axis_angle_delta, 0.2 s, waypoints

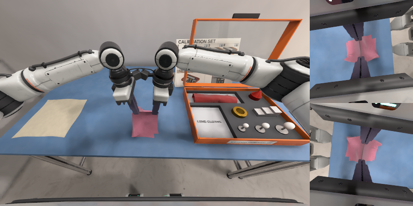R 442 0 95, 0 14 -99, 100 -2 0, 2. L 444 87 94, 0 -13 -99, -100 2 0, 2. Base. Head 0 48. Camera 149 0 477, 67 0 -74, 0 -100 0

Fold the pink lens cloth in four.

right position: 0.0 -0.1 0.3; rotation: -1.00 0.10 -0.01 0.1; gripper: 0.0
left position: 0.0 0.0 0.3; rotation: 0.90 0.43 0.04 0.2; gripper: 0.0
base: 0.0 0.0 0.0
